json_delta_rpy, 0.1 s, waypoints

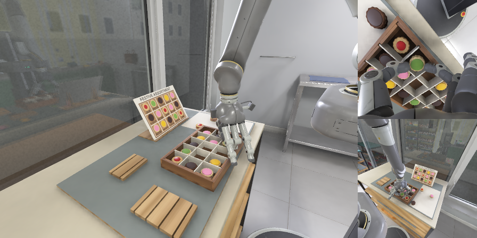R 393 131 51, -5 -7 -100, -81 58 0, 32, tips 0 -30 158, 30 115 165, 0 26 160, -30 114 166. Base. Camera 123 677 414, 64 -65 -41, -72 -69 -1

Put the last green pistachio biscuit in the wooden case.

{"arm": {"position": {"x": 0.0, "y": 0.0, "z": 1.9}, "rotation": {"roll": 0.0, "pitch": 0.1, "yaw": -0.2}, "thumb": {"thumb_x": 0.0, "thumb_y": -1.5, "thumb_z": 0.0}, "index": {"index_x": 0.0, "index_y": -0.6, "index_z": 0.2}, "middle": {"middle_x": 0.0, "middle_y": 0.5, "middle_z": -0.1}, "ring": {"ring_x": 0.0, "ring_y": 0.2, "ring_z": 0.5}}, "base": {"forward": 0.2, "left": 0.0, "turn_left": 0.0}}
